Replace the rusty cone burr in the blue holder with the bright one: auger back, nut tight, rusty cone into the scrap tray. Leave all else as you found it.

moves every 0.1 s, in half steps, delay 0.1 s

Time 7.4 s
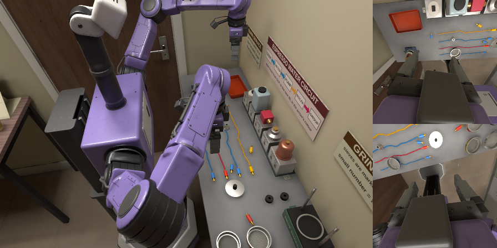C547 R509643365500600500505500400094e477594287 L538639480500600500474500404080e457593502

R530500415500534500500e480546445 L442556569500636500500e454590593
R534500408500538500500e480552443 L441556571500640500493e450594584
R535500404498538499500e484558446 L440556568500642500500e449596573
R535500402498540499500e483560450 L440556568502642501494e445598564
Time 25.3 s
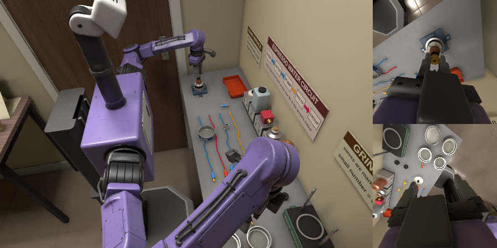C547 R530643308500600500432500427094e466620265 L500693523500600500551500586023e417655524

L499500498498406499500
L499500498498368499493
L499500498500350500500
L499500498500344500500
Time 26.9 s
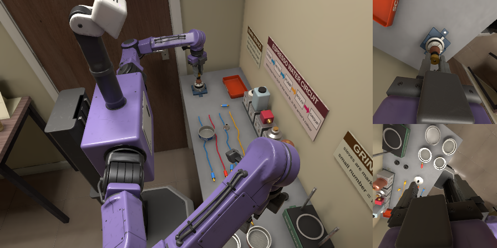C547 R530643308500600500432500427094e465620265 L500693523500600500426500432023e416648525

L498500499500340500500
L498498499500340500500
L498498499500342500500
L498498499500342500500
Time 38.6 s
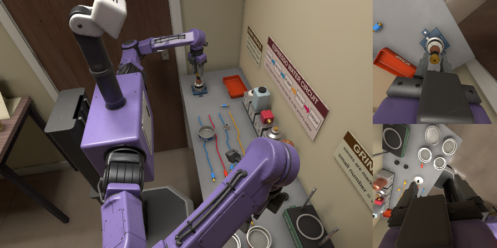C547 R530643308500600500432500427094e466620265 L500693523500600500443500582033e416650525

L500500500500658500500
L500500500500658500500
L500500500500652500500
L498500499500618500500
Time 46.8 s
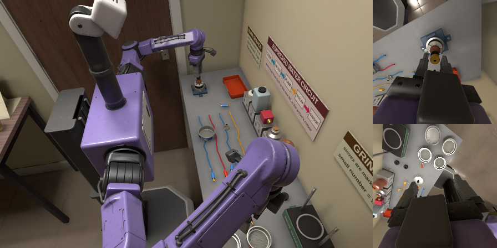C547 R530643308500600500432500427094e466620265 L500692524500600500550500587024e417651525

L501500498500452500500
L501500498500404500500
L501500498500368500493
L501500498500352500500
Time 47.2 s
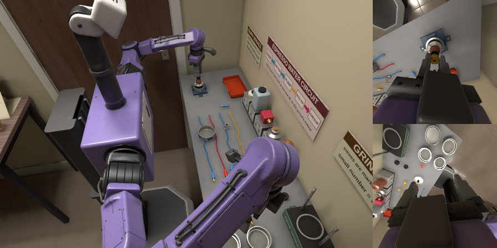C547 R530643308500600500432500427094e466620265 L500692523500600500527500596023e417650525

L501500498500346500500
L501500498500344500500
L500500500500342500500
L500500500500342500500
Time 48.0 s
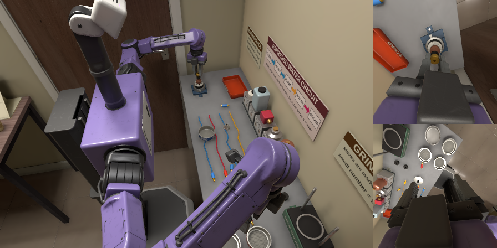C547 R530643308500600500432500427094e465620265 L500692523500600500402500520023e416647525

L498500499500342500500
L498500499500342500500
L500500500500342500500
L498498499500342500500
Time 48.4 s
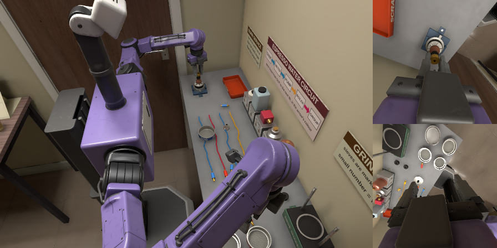C547 R530643308500600500432500427094e465620265 L500692523500600500420500440023e416646525

L498498499500342500500
L498498499500342500500
L498496499500342500500
L498496499500342500500
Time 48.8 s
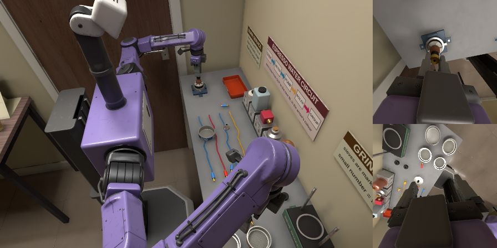C547 R530643308500600500432500427094e465620265 L500692523500600500491500400023e416645525

L498496499498342499500
L498496499498342499500
L499496498498342499500
L499496498500340500500
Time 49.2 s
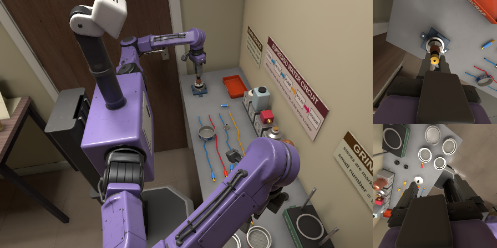C547 R530643308500600500432500427094e466620265 L500692524500600500568500426023e416645525

L499496498500340500500
L499496498500346500500
L499496498498370499500
L499496498498398499500
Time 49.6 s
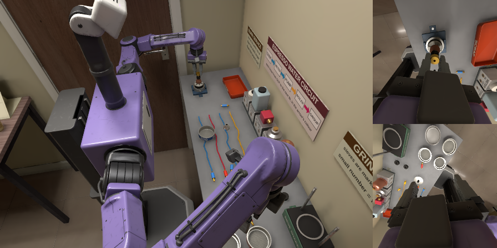C547 R530643308500600500432500427094e466620265 L500692523500600500600500501023e416644525

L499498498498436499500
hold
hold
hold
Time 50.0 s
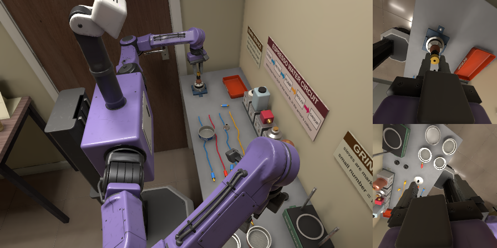C547 R530643308500600500432500427094e466620265 L500691523500600500594500535023e416644525

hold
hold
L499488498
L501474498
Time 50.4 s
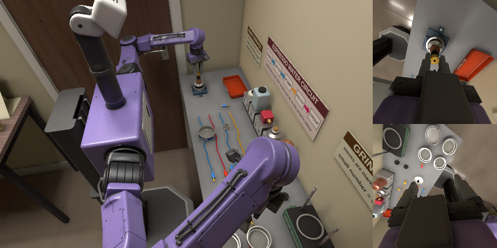C547 R530643308500600500432500427094e466620265 L500691523500600500593500537023e416644525

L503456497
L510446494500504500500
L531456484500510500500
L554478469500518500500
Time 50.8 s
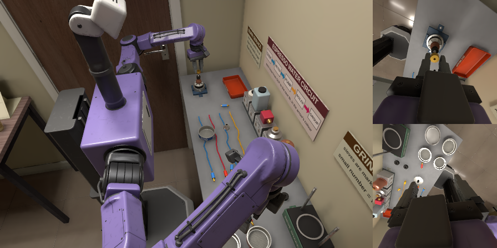C547 R530643308500600500432500427094e466620265 L501684522500600500594500535017e418643526

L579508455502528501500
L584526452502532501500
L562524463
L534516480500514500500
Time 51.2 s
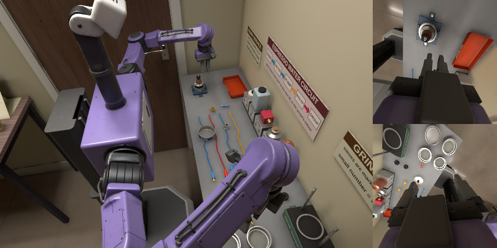C547 R530643308500600500432500427094e465620265 L511685517500600500597500523016e427640527

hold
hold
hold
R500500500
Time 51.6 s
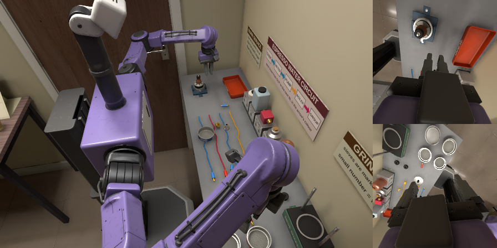C547 R530643308500600500432500427094e466620265 L514687515500600500598500519016e431639527

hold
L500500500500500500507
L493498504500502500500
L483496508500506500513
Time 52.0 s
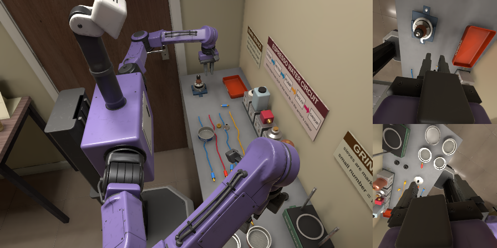C547 R530643308500600500432500427094e465620265 L514687515500600500598500519023e431640527

L466494520500512500500
L445490533500520500500
L433492540500524500500
L431496539500524500500
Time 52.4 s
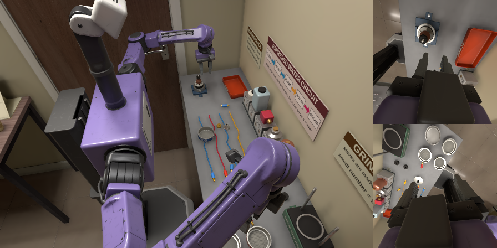C547 R530643308500600500432500427094e465620265 L509686518500600500599500512034e427640527

L446516531500518500500
L465542521500512500500
L482560512
L492564506
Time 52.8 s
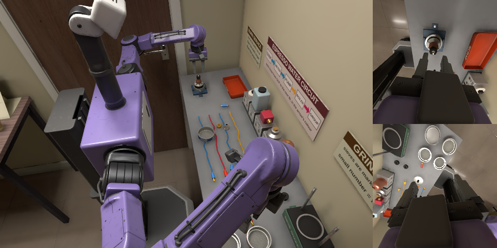C547 R530643308500600500432500427094e465620265 L500690523500600500600500502034e417644525

L495554503
L498542501
L498528499
hold
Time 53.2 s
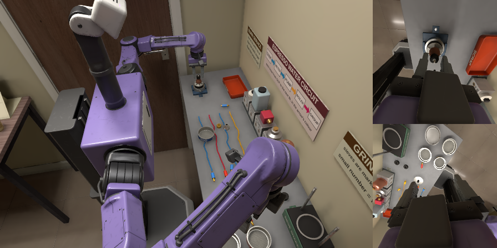C547 R530643308500600500432500427094e465620265 L500698524500600500600500502034e416644525

hold
L500502500500500500481
hold
hold
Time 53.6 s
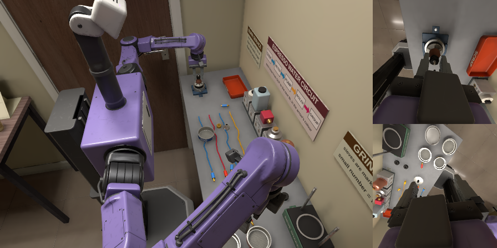C547 R530643308500600500432500427094e465620265 L500698523500600500600500502022e416644525

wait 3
L500488500
L500474500
L500456500
L501442498
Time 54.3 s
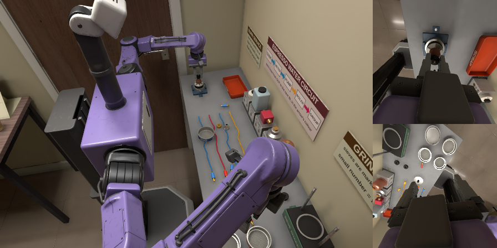C547 R530643308500600500432500427094e465620265 L500696523500600500600500502022e416644525

L503434497
L510434494500502500500
L530450483
L550472468500504500500
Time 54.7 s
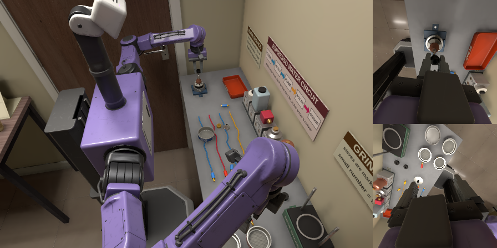C547 R530643308500600500432500427094e465620265 L501686523500600500600500501022e418643526

L575504452502506501500
L593532441500508500500
L598562438500508500500
L593584441500508500500
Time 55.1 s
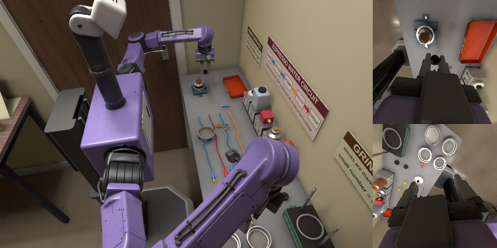C547 R530643308500600500432500427094e465620265 L513688515499600500600501498022e431640527

L583600448501508498500
L570610455501508498500
L553612467
L535608479
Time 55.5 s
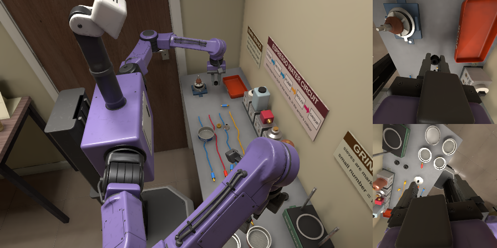C547 R530643308500600500432500427094e465620265 L525704507499600500600501494022e444639525

L520594489501504498500
Re500500500 L507580496e516522496
L502562499
L498546499
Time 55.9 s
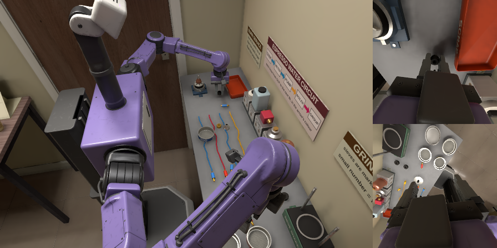C547 R530643308500600500432500427094e465620265 L528717506499600500600501493022e449642524

L500526500
hold
hold
hold
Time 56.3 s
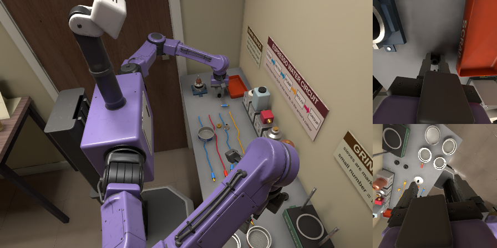C547 R530643308500600500432500427094e465620265 L528720506500600500600500492022e449643524

hold
L502502501
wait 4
L500500500
hold
hold
hold
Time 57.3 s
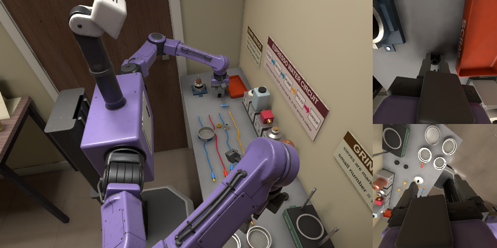C547 R530643308500600500432500427094e465620265 L528720506500600500600500492022e449643524

L500500500500500500512
hold
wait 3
L498492501
L496480501
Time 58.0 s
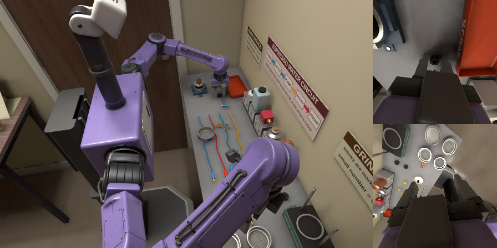C547 R530643308500600500432500427094e465620265 L528720506500600500600500492034e449643524

L495454503
L493426502500500500504
L483400510
L468386518500500500505
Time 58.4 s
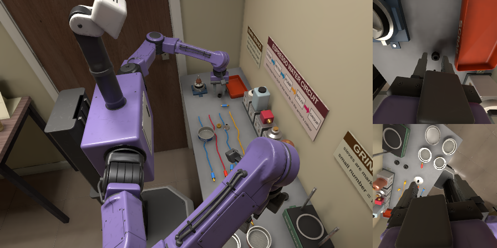C547 R530643308500600500432500427094e465620265 L527711506500600500600500492038e446640525

L450382532
L435386540
L417398552
L405414559
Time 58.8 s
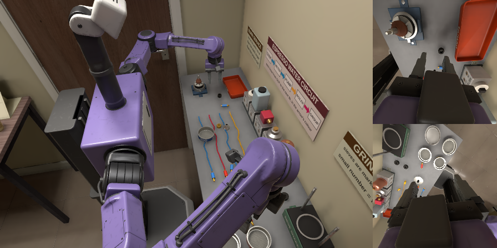C547 R530643308500600500432500427094e465620265 L518693512500600500600500492043e436639527

L400440562
L402466562499500502503
L420504551
L442536536
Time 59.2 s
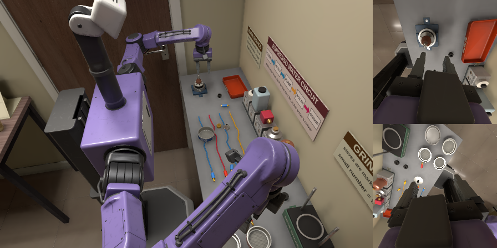C547 R530643308500600500432500427094e466620265 L505686520501600500600499492046e424642526

L468564520
L485578508
L495580503
L498574501
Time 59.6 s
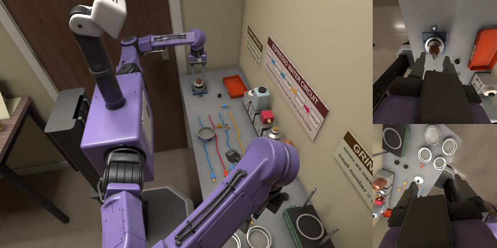C547 R530643308500600500432500427094e465620265 L500696523500600500600500492046e416645525

L498560501
L498544499
L498528499
L500514500
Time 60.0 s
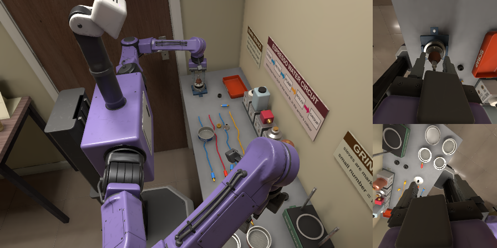C547 R530643308500600500432500427094e465620265 L500704523500600500600500492046e416645525

hold
L500502500500500500460
L500500500500500500460
L500500500500500500469
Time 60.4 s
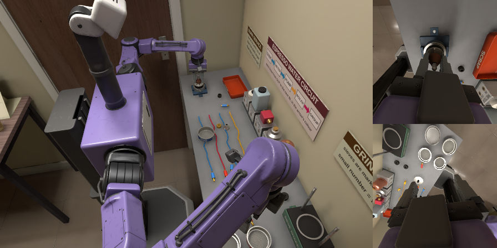C547 R530643308500600500432500427094e465620265 L500705523500600500600500492031e416645525

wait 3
L500488500
L500476500
L500460500
L500444500
L500432500
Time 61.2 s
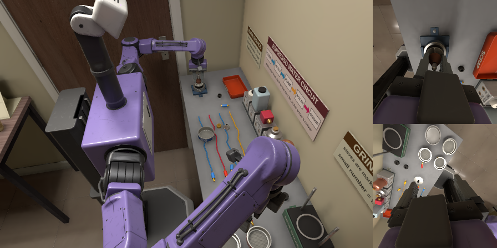C547 R530643308500600500432500427094e465620265 L500704524499600500600501493031e416645525

L501428498
L501430498501500498500
L502418499
L504416499
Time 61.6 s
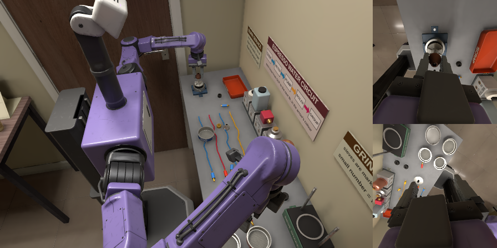C547 R530643308500600500432500427094e465620265 L500695524499600500600501493031e416645525

L511418499501504498500
L531442500500516500500
L555484503500528500500
L580508503500540500500
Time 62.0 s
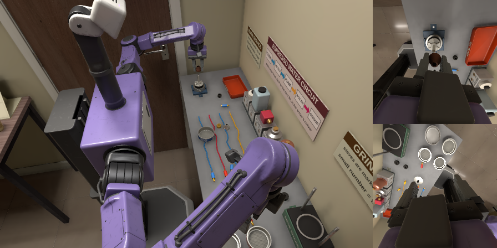C547 R530643308500600500432500427094e465620265 L502683523500600500599500489031e421642526

L592522505502546501500
L599526502502550501500
L601530503502552499500
L601538503501552498500e593486492
